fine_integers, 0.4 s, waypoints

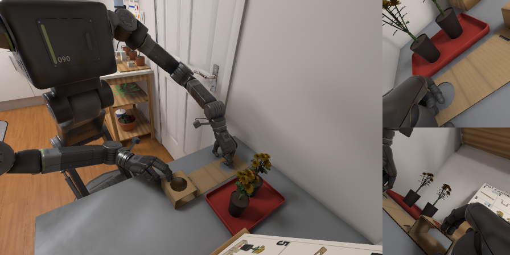R 460 38 817, 74 22 -64, 61 18 77, 37, tips 15 22 124, 24 73 125, 7 74 125, -10 41 66, -21 39 60. L 541 290 781, 0 0 -100, -97 26 0, 20, tips 17 -23 106, 17 -71 107, 6 -44 75, -10 -40 66, -22 -39 60. Base. Camera 775 -229 1339, -51 64 -58, 75 66 6
46048,3751,81747,14653,19722,9275,3694,1463,2161,12415,2361,7295,12547,661,7415,12521,-970,4051,6579,-2135,3940,5988,54118,28981,78144,19137,-24880,56,1978,1693,-2259,10650,1678,-7101,10730,618,-4372,7456,-959,-4015,6634,-2152,-3901,5966,0,0,0

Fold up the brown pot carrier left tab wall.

45964,3726,80692,14685,19800,9186,2441,1470,2138,12417,2373,7022,12567,557,6915,12503,-971,4050,6584,-2119,3941,6000,54086,28934,77407,19142,-24877,53,1957,1726,-2239,10669,1644,-7101,10721,561,-4375,7391,-964,-4072,6587,-2099,-3974,5941,-6,-8,-3
